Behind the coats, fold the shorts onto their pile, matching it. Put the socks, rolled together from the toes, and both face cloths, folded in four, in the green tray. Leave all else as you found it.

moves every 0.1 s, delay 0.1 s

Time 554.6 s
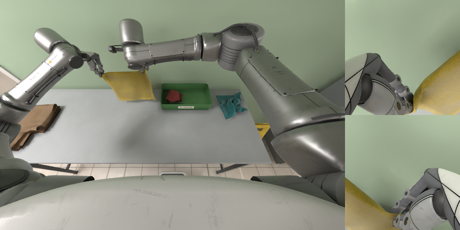C557 R460599387500600501491500600000t517539635i528554636m507557636r489551632e550546340 L401605386499600500493500400001t517461635i526447636m507441637r488449632e363581284 E500557

R504499499t503523491 L503499499t503476491 B500502500
R505500499t503523491 L504499499t503476491 B500503500
R505500498t503523491 L505500499t503476491 B500504500
R507499499t503523491 L506499499t503476491 B500505500
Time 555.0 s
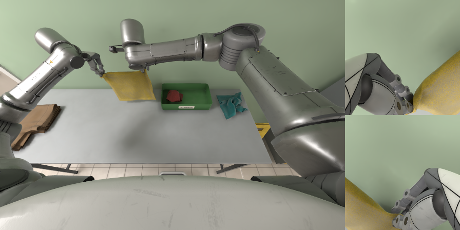C557 R461599387500600500491500600000t517539635i528554636m507557636r489551632e551546340 L402605387499600500493500400001t517461635i526447636m507441637r488449632e363581285 E500557

R508498499t503523491 L507499499t503476491 B499506500
R509498499t503523491 L508499499t503476491 B499507500
R510499499t503523491 L509499499t503476491 B499508500
R511499499t503523491 L510498499t503476491 B500510500
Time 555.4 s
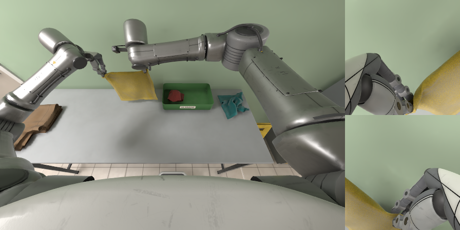C557 R463599388500600501491499600000t517539635i528554636m507557636r489551632e554547340 L405605387499600500493500400001t517461635i526447636m507441637r488449632e364582286 E500557

R512499500499500499500t503523491 L511499500t503476491 B500511500
R513499500t503523491 L512499500t503476491 B500511500
R513499500500500500500t503523491e509498501 L513500499t503476491 B499512500
R515499499t503523491 L515499499t503476491 B499513500
